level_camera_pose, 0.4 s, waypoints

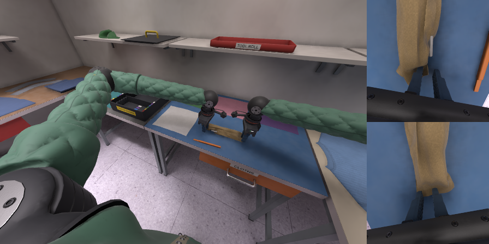R 330 509 452, 0 100 0, 28 0 96, 20. L 130 513 531, 3 100 6, -56 7 -82, 22. Base. Camera 1286, 0 66 76, 100 0 0
R582627363500600500528500596020 L532628383503600506444507418022 B500500500

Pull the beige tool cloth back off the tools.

R582627363500600500528500596017 L532628383503600506444507418019
